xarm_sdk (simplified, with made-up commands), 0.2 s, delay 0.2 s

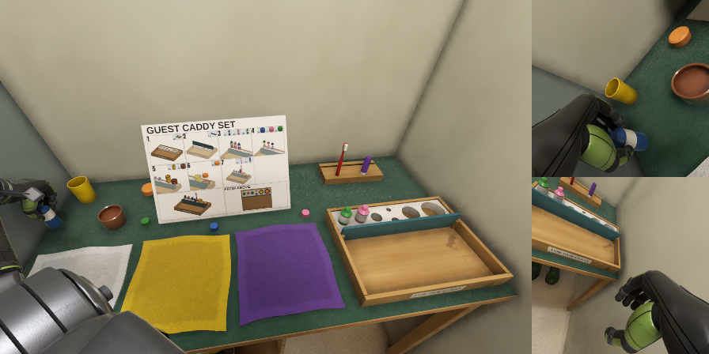R 385 -380 196, 0 -2 -100, 97 24 -1, 42, tips 15 18 124, 21 75 125, 4 75 125, -12 76 122, -28 78 109. L 157 778 102, -11 17 -98, -84 -55 -1, 25, tips 15 -26 124, 21 -65 126, 3 -66 126, -12 -60 122, -28 -61 109. Base. Head 30 42. Camera 92 43 610, 64 37 -67, 50 -87 0
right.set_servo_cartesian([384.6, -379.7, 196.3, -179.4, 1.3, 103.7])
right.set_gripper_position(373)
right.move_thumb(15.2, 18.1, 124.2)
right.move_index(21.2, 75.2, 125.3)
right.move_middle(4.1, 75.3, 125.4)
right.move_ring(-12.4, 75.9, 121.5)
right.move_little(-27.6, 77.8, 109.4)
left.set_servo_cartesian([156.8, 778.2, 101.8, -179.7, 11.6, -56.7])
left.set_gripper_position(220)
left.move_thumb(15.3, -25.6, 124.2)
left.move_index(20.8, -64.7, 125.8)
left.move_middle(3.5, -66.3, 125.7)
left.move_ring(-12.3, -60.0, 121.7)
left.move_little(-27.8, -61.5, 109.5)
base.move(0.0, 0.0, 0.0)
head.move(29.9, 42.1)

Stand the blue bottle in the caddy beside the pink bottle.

right.set_servo_cartesian([384.5, -379.7, 196.4, -179.4, 1.3, 103.7])
right.set_gripper_position(374)
right.move_thumb(15.4, 17.5, 124.2)
right.move_index(21.2, 75.2, 125.2)
right.move_middle(4.1, 75.8, 125.4)
right.move_ring(-12.3, 75.7, 121.5)
right.move_little(-27.7, 78.4, 109.4)
left.set_servo_cartesian([182.8, 743.0, 143.0, -179.8, 11.6, -56.8])
left.set_gripper_position(92)
left.move_thumb(16.2, -37.2, 121.5)
left.move_index(20.2, -55.8, 123.5)
left.move_middle(3.8, -61.7, 124.2)
left.move_ring(-12.3, -59.9, 121.7)
left.move_little(-27.7, -61.4, 109.5)
base.move(-0.1, 0.0, 0.0)
head.move(29.7, 42.1)
